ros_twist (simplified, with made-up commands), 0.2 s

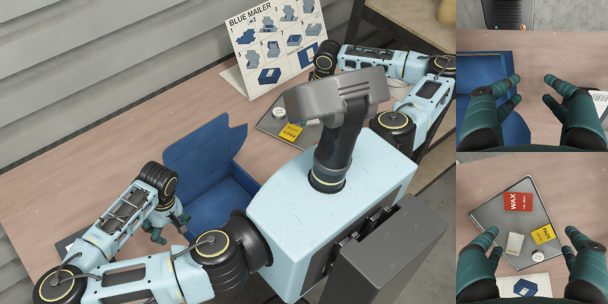R 400 -396 149, 0 0 -100, 15 99 0, 102, tips 19 -59 131, 19 59 131, -19 59 131, -19 -59 131. L 332 203 152, 1 0 -100, -1 100 0, 36, tips 19 26 131, 19 -26 131, -19 -26 131, -19 26 131. Base. Camera -225 449 1193, 49 -39 -78, -62 -79 0

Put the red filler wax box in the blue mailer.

right_twist: {linear: {x: -0.068, y: -0.095, z: -0.115}, angular: {x: 0.02, y: 0.01, z: -0.11}}
right_gripper: {position: 0.103}
right_thumb: {thumb_x: 0.000, thumb_y: 0.000, thumb_z: 0.000}
right_index: {index_x: 0.000, index_y: 0.000, index_z: 0.000}
right_middle: {middle_x: 0.000, middle_y: 0.000, middle_z: 0.000}
right_ring: {ring_x: 0.000, ring_y: 0.000, ring_z: 0.000}
left_twist: {linear: {x: -0.003, y: 0.004, z: -0.007}, angular: {x: 0.00, y: 0.00, z: 0.00}}
left_gripper: {position: 0.036}
left_thumb: {thumb_x: 0.000, thumb_y: 0.000, thumb_z: 0.000}
left_index: {index_x: 0.000, index_y: 0.000, index_z: 0.000}
left_middle: {middle_x: 0.000, middle_y: 0.000, middle_z: 0.000}
left_ring: {ring_x: 0.000, ring_y: 0.000, ring_z: 0.000}
cmd_vel: {linear: {x: 0.000, y: 0.000}, angular: {z: 0.00}}
